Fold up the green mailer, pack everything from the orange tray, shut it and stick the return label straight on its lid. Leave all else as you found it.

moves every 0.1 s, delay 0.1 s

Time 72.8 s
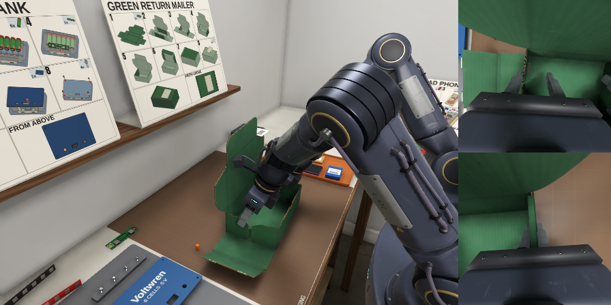C527 R531643459454586523544500590010e603530456 L508634412461590519544500590041e539529343

L493515500505500511479
L495513497503500506500
L497510496501500502480
L497507494
L498504495
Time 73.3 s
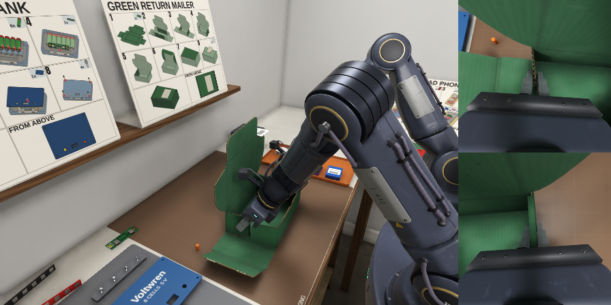C527 R531643459454586523545500589010e603530456 L505639410452585523543500590002e539530346

L500504498
L499504497500501499500
L499503497
L499503497
hold
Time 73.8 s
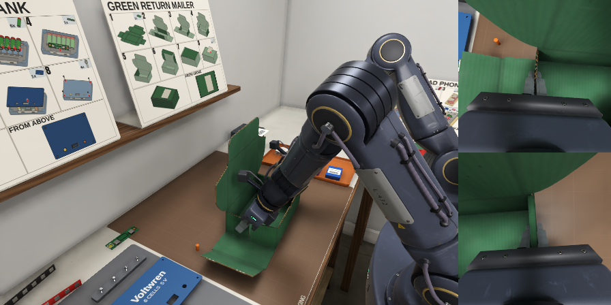C527 R531643459454586523544499590010e603530456 L505639409452584525545500589002e539530345

hold
L499501498499499499540
L499500498499499499540
L499499498499499499540
L500496498499499499540
L505480496497500495528e505494481
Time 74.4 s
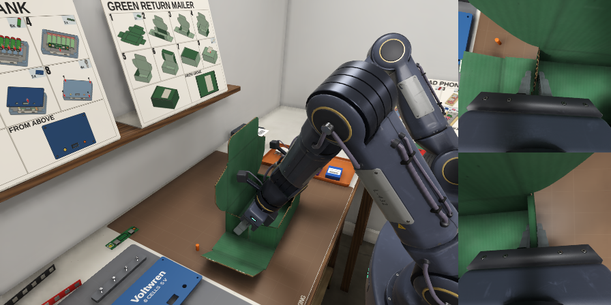C527 R531643459454586523545500589010e604530457 L504639409452585524545500589022e539530345

L510463493495501490500e511489467
L508460481494501486500
L501468470493501485500
L491479459493501485500
L483491452493501486500
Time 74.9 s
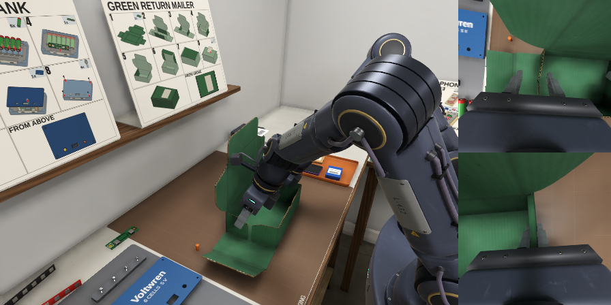C527 R531643459454586523544500590010e603530456 L506623399470594515546500589050e544525326

L479501451494500488500
L480505453494500489500
L482509457495500490500
L484513462495500490500
L486516465495500491500
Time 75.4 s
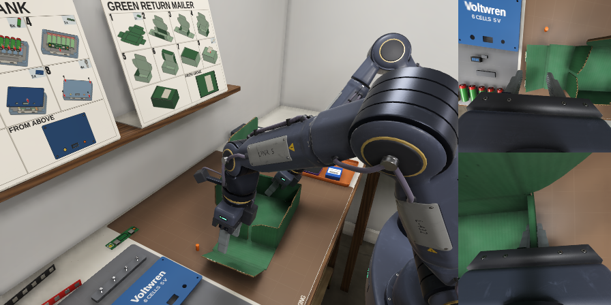C527 R531643459454586522544500590010e604530457 L496625375490599506546499589050e542528318

L487516466495500492500e485513491
L491510476497500495500e490510493
L496504491
hold
hold
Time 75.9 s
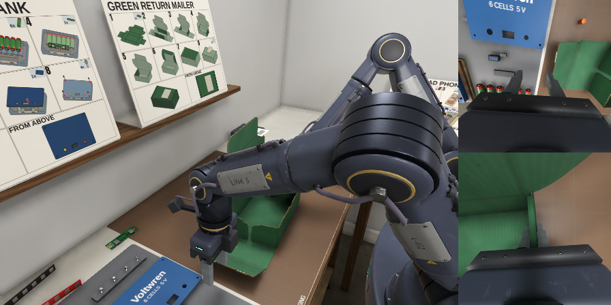C527 R531643459454586523544500590010e604530456 L491630364500600501546500589050e538532315

hold
hold
hold
L502512499500499500500
L503523497500498500500
